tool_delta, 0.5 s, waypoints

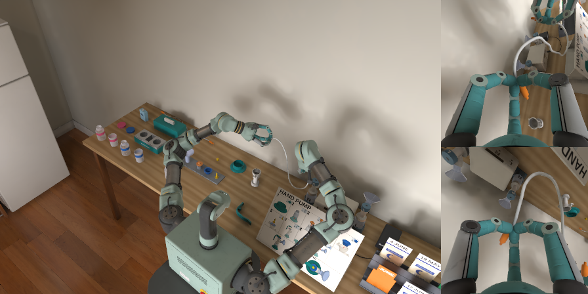R 415 1077 1071, 30 85 44, -82 -1 58, 0, tips 0 -13 131, 5 3 135, -5 2 135. L 251 1036 1221, 93 36 -8, -11 7 -99, 0, tips 0 13 132, 6 -2 134, -4 -3 134. Base. Camera 1468, 1 67 75, 100 -1 0

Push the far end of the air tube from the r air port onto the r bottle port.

R500500500500500500506t500512492i482489481m519489481 L500500500500500500506t500488492i480509483m518511482 B502493500
